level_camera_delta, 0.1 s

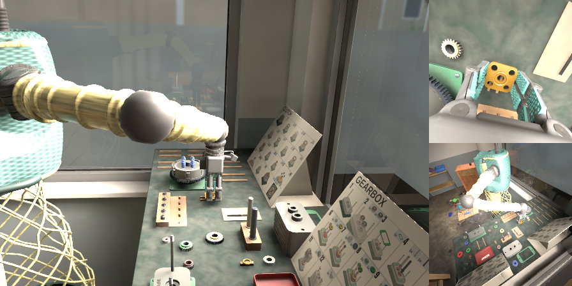R 11 609 1199, -1 100 -1, 9 -1 -100, 56. Base. Camera 640, 1 33 94, 100 -3 0

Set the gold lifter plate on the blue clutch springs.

R495477508500500500492
